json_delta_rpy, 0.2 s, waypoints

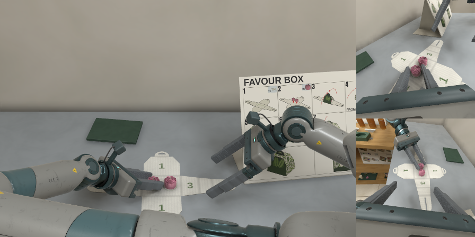R 528 285 83, -3 71 -71, 100 5 0, 128. L 538 456 21, 65 -49 -58, -60 -80 0, 40. Camera -381 216 862, 82 15 -55, 19 -98 2

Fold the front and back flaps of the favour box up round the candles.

{"right": {"position": {"x": 0.0, "y": 0.1, "z": 0.1}}, "left": {"position": {"x": -0.2, "y": 0.0, "z": 0.6}, "grip": 0.37}}
